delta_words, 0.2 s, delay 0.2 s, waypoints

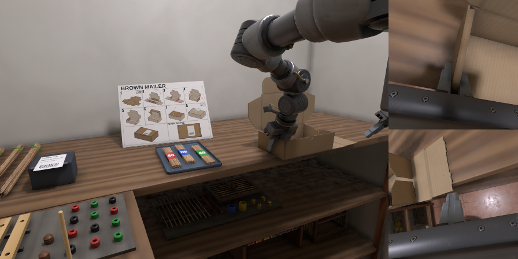R 713 319 991, -57 75 33, 81 47 35, 0. L 292 335 916, -17 89 42, 92 0 38, 9. Base. Camera 362, -1 26 96, 100 4 0

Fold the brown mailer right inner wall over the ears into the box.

R down 20 away 10 L left 1 down 2 away 1 tipaway 0 close 9 B500500500
